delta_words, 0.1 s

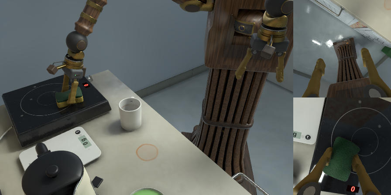R -301 541 742, -28 94 -20, -57 0 82, 51. L 327 386 621, 0 100 0, -98 0 17, 100. Camera 630, -1 60 80, 100 1 0

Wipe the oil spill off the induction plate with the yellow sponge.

R left 20 down 2 away 40 tipaway 0 close 1 L right 0
